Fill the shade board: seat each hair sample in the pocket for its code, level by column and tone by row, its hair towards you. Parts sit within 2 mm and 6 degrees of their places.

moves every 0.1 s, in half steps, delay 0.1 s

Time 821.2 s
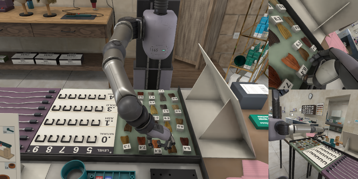C535 R525633355500600500600500500034t513516604i520563605m505563605r491534555e485579423

R500498502
R500500502
R500514502
R500530502
R502536502
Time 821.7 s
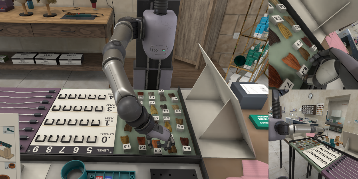C535 R525635355500600500600500500034t513516604i520563605m505563605r491534555e485580423

R502532502t500504500i500496500m500496500
R502522502
Rt500504500i500496500m500496500
Rt500503500i500496500m500496500
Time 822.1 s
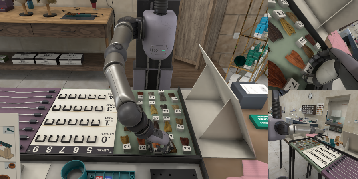C535 R525639355500600500600500500027t513520604i520559605m505559605r491534555e486583423

Rt500503500i500496500m500496500
Rt500503500i500496500m500496500
Rt500501500i500499500m500499500
Rt500505499i500498499m500499499r500500499
Ri500499499r500500497
Rt500507499i500497499m500497499
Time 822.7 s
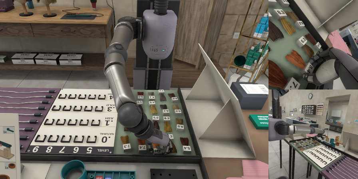C535 R525639355500600500600500500023t513521604i520557605m505557605r491534554e486583423

Rt500506499
R502492502r500500498
R502482502
R500464502
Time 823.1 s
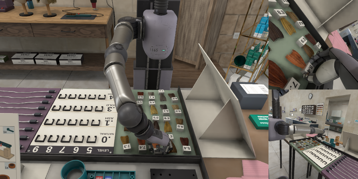C535 R525639355500600500600500500023t513521604i520556605m505557605r491534551e486583423

R497444505t501505499r500501499
R484432514
R466430531500502502500
R439440553e382452539
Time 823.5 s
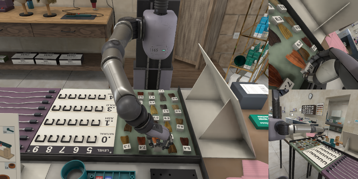C535 R523630356500600500600500499023t513521604i520556605m505557605r491535550e481577424

R410458577e355460559
R387474599e341474579
R368488613
R360494623
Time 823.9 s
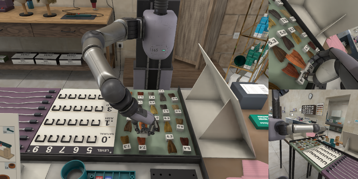C535 R508625369499600500600501498023t513521604i520556605m505557605r491535550e458571434

R356498627
R355498629
R355500629502500500500
R354500627
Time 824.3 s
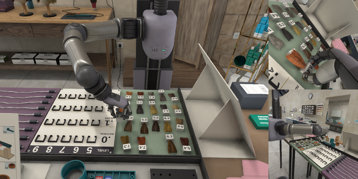C535 R485625387500600499600500498023t513521604i520556605m505557605r491535550e438571454

R352500628
R352500626
R352500626
R352502626502500502500
